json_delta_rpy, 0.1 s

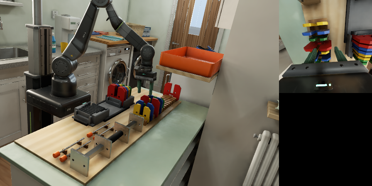R 527 147 152, 10 0 -100, -100 1 -10, 61. Base. Camera 1011 -914 573, -41 84 -35, 87 48 14

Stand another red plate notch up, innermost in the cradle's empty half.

{"arm": {"position": {"x": 0.7, "y": 0.5, "z": -5.6}, "rotation": {"roll": 0.0, "pitch": 0.0, "yaw": 0.5}}}
